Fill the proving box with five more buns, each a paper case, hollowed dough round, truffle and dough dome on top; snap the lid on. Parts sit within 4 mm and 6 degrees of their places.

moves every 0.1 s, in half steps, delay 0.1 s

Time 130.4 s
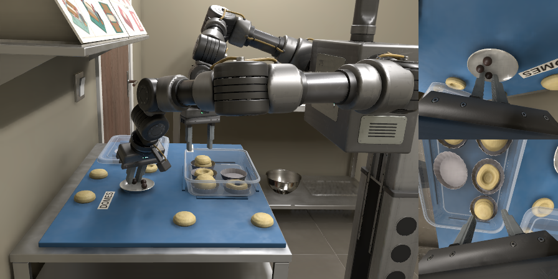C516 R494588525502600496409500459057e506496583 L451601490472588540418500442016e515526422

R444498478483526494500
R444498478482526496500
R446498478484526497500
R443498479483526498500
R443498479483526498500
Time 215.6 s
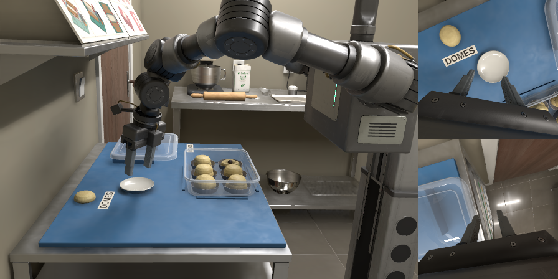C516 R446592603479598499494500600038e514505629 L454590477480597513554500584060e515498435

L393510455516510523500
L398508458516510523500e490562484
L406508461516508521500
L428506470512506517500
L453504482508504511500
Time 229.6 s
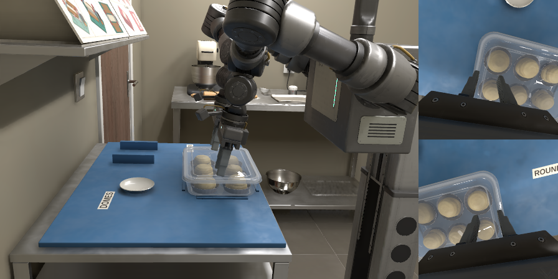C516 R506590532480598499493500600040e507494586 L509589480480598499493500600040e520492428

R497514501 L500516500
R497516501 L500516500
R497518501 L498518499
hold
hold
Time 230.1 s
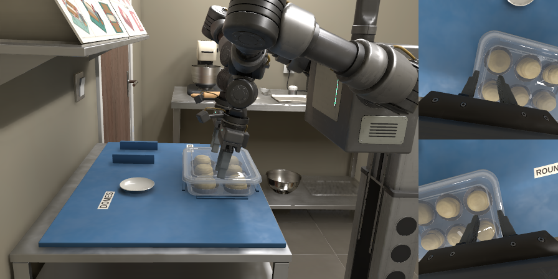C516 R506591532480598498493500600040e506496585 L509591480479598499493500600040e519493429

R499498502 L500498500
R499478502 L498478499
R498448504e523438507 L499448497
R500422509e535414515 L502422492
R503420526 L508420475
R502436547500500500540 L507436452500500500540e547454445
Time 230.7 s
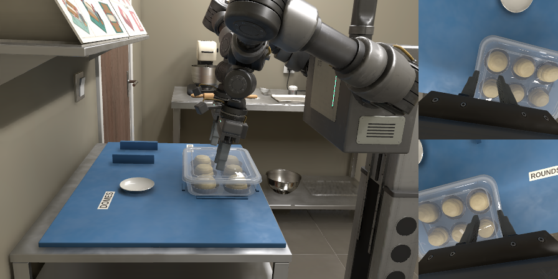C516 R505583533480598499493500600040e510486587 L509583480480598499494500600040e522487427

R495460566 L503460435e548472432
R490478575 L500478427
R494488564 L502490436
R499492544 L504492455
R501496521 L504496478
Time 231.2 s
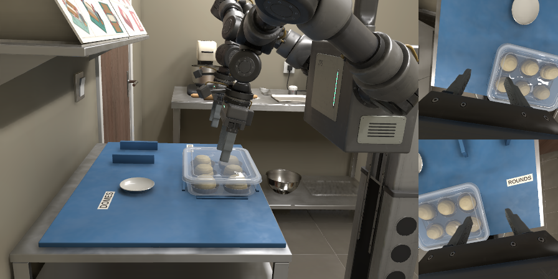C516 R505573547480598498493500600080e515480604 L510573466480598499494499600080e533481411

hold
hold
hold
hold
hold
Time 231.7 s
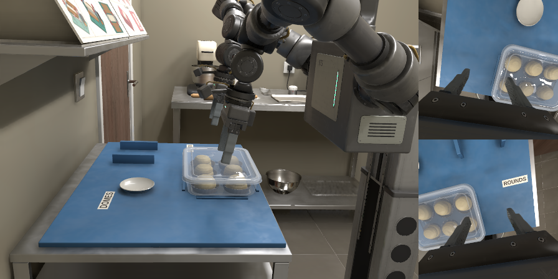C516 R505572550480598499493500600080e516480606 L510573463480598499494500600080e535481408

hold
hold
R500500500
hold
hold
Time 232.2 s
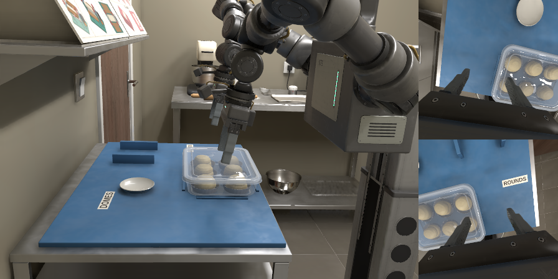C516 R505572550480598499493500600080e516480606 L510572463480598499494500600080e535481408

hold
hold
hold
hold
hold
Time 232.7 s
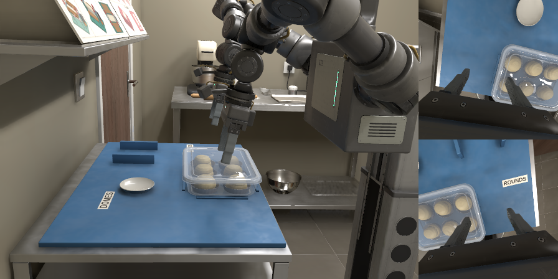C516 R505572550480598499493500600080e516480606 L510572463480598499494500600080e535481408

hold
hold
hold
hold
hold
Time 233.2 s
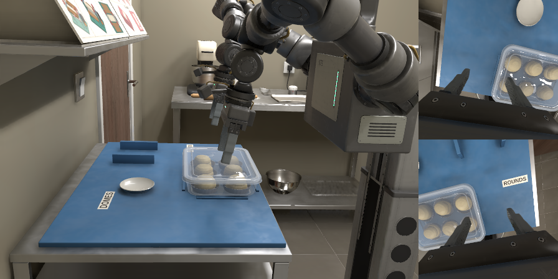C516 R505572550480598499493500600080e516480606 L510572463480598499494500600080e535481408

done
